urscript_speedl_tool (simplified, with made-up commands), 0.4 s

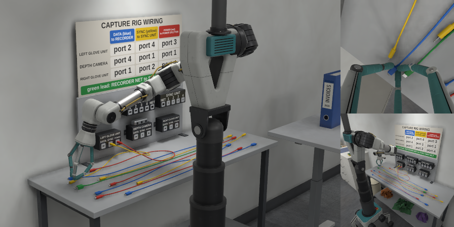R -383 805 1986, -28 95 -12, 77 15 -62, 7, tips 0 -15 198, 4 4 196, -6 6 197. Base. Camera 843, 0 26 97, 100 -1 0

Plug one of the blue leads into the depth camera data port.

speedl(in_tool([-0.013, -0.006, -0.042, 0.00, 0.00, 0.00]), a=5)
rq_move(255)
set_thumb([0.000, 0.000, 0.000])
set_index([0.000, 0.000, 0.000])
set_middle([-0.002, 0.000, 0.000])
set_base([0.000, 0.000, 0.000])
